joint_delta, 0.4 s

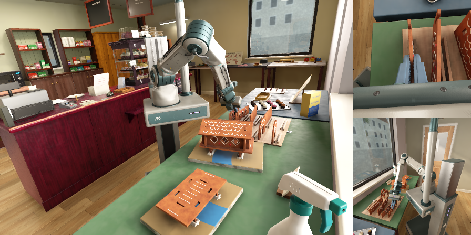R joints -13 63 56 137 43 -9 49, 103 397 51, -46 47 -75, 71 70 0, 5. Torso joints 494. Base. Camera 1108 -105 431, -93 14 -34, 18 98 -10

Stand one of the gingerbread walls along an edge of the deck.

R502474508506512514506501
